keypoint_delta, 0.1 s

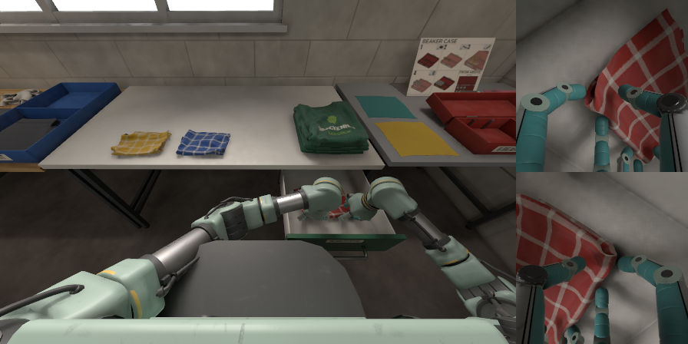R 364 634 333, 0 97 26, 0 26 -97, 45, tips 0 -31 147, 26 15 147, -26 15 147. L 210 634 334, 8 96 26, -1 -26 97, 45, tips 0 31 146, 27 -15 146, -26 -16 147. Base. Head 0 49. Camera 1342, 0 75 66, 100 0 0

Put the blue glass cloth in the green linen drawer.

R500501497500501495500498504t500500500i500500500m500500500 L500500496500500496500498504t500500500i500500500m500500500 B500500500
